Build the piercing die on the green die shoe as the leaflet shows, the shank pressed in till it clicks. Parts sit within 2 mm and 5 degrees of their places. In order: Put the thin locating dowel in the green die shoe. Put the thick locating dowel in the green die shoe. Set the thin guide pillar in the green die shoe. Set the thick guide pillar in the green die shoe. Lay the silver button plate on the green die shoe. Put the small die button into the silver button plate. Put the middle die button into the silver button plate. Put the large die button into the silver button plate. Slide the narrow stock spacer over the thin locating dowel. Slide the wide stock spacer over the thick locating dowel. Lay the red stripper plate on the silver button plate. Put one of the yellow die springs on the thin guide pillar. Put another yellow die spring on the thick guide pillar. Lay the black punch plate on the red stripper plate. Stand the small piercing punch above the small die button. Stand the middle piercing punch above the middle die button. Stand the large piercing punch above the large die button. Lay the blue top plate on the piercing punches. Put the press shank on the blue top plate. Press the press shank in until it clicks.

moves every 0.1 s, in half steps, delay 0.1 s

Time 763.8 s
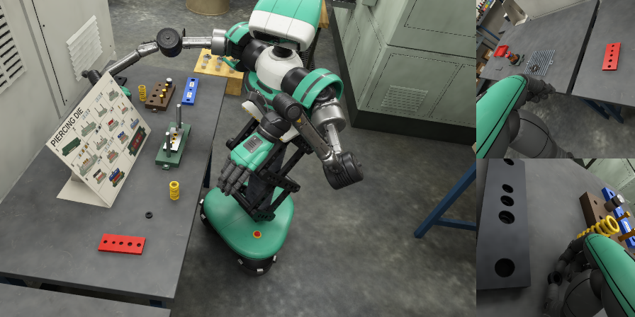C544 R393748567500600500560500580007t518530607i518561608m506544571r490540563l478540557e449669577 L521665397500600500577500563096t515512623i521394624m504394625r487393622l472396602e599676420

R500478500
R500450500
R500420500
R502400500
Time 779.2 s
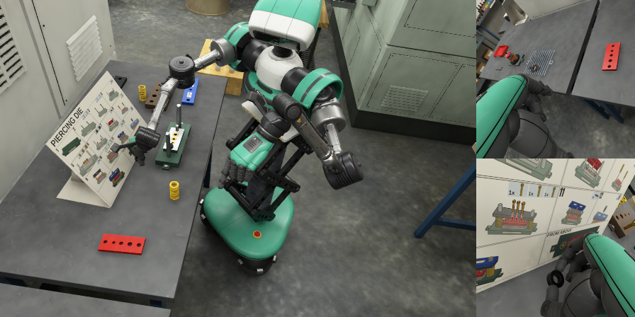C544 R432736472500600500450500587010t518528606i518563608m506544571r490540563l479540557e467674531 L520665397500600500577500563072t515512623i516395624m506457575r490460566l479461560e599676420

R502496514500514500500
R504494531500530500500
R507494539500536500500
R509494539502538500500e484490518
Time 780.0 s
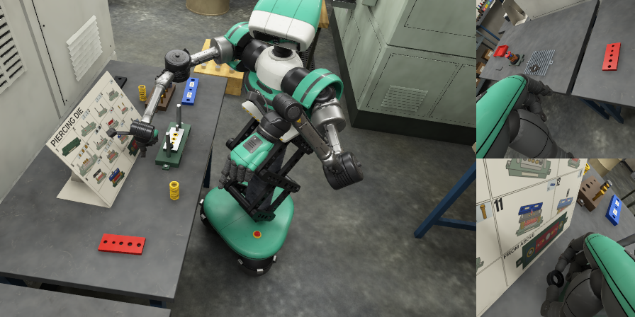C544 R436734484499600500490500599010t518528606i518563608m506544571r490540563l479540557e462671537 L520665397500600500577500563072t515512623i516395624m506457575r490460566l479461560e599676420

R516492534500538498500e483486526
R516492532500536500500e481490526
R518494532502536500500e482488528
R522494533502536498500e482488528
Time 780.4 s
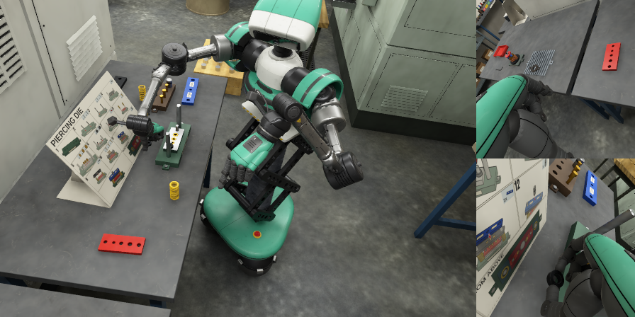C544 R440733491499600500517500598010t518528606i518563608m506544571r490540563l479540557e459668542 L520665397500600500577500563072t515512623i516395624m506457575r490460566l479461560e599676420

R522492531500536498500e484482532
R522494531500536500500e484478534
R522494531500538500500e484478534
R523494529500538498500e485480537
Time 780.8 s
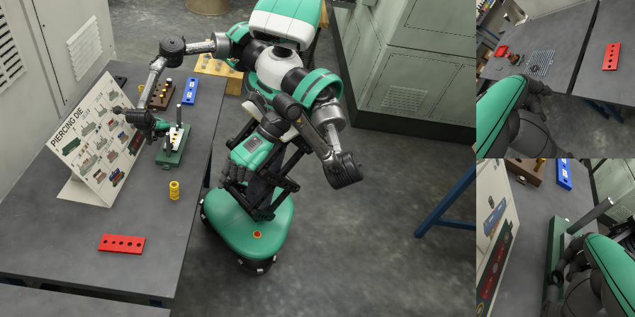C544 R445732498499600500543500590010t518528606i518563608m506544571r490540563l479540557e455664549 L521665397500600500577500563072t515512623i516395624m506457575r490460566l479461560e599676420

R521492529500536498500e487482541
R523494529500536498500e486492547
R524496531500536500500
R525494529500536500500
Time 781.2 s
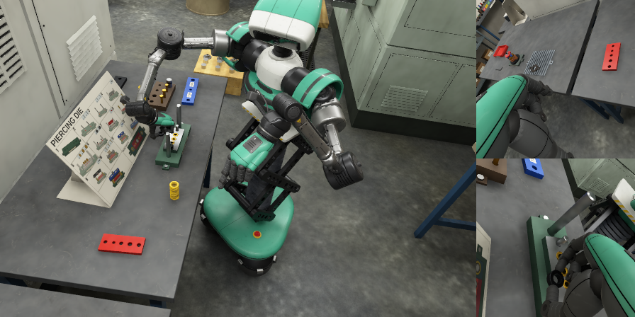C544 R450731504500600500567500575010t518528606i518563608m506544571r490540563l479540557e452661558 L520665397500600500577500563072t515512623i516395624m506457575r490460566l479461560e599676420

R523494529500536498500
R523494529500536498500
R523494529500538500500
R523494529500538500500
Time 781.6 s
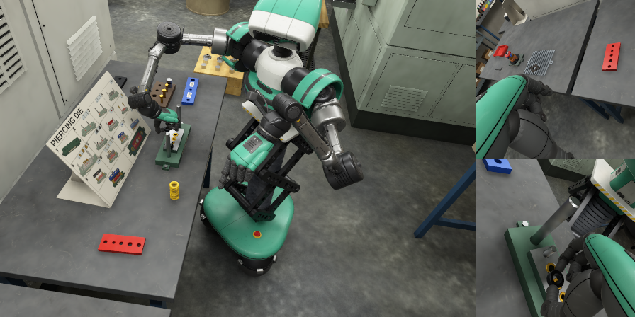C544 R455730510500600500584500554010t518528606i518563608m506544571r490540563l479540557e450660569 L520665397500600500577500563072t515512623i516395624m506457575r490460566l479461560e599676420

R523494529500536500500
R523494529500536498500
R521496529500534498500
R519500526500530500500
